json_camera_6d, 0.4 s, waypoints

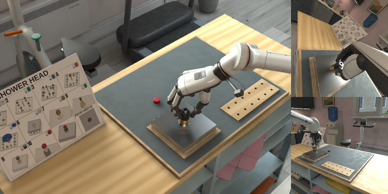R 143 56 1439, -13 71 69, -99 -11 -7, 26, tips 19 43 176, 34 90 177, 9 92 178, -15 61 79, -31 59 72. Base. Camera 2008, 0 -72 -69
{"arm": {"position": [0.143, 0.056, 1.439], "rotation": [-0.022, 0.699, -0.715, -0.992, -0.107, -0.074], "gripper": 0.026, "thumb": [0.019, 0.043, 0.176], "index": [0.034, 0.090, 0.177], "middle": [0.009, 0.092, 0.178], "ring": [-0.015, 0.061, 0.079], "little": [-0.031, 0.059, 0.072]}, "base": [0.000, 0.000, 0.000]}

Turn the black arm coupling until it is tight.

{"arm": {"position": [0.143, 0.055, 1.438], "rotation": [-0.027, 0.698, -0.716, -0.991, -0.112, -0.072], "gripper": 0.041, "thumb": [0.020, 0.035, 0.176], "index": [0.034, 0.098, 0.178], "middle": [0.009, 0.098, 0.177], "ring": [-0.015, 0.061, 0.083], "little": [-0.031, 0.058, 0.074]}, "base": [0.000, 0.000, 0.000]}
